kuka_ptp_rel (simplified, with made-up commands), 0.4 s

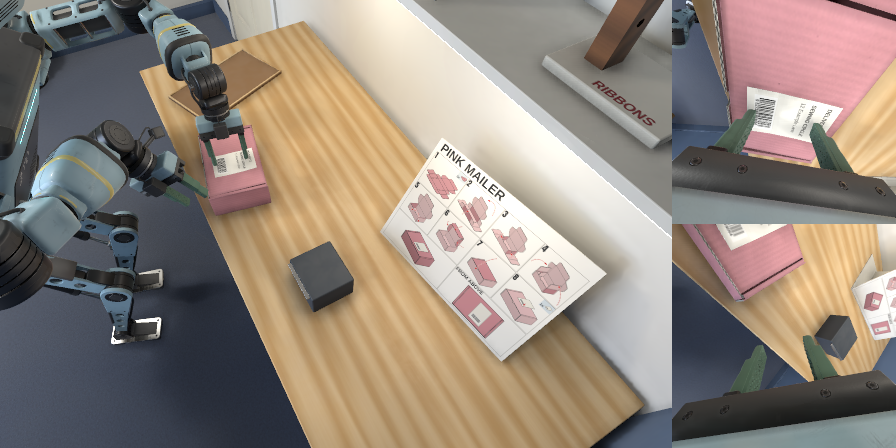R joints 151 44 -115 131 -110 76 8, 496 -194 939, 54 -7 -84, 83 -13 54, 50. L joints 129 15 -104 80 -74 63 -22, 570 -11 857, 3 -29 -95, 99 11 0, 73. Torso joints 344. Base. Camera 712 -805 1694, 10 53 -84, 98 -19 0

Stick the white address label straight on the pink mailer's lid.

R: PTP_REL {A1 -0.07, A2 0.31, A3 0.04, A4 -0.17, A5 0.21, A6 -0.38, A7 -0.44}
L: PTP_REL {A1 -1.19, A2 -0.30, A3 -0.44, A4 -0.49, A5 -0.79, A6 -0.86, A7 -0.17}
L: GRIP(81.7)
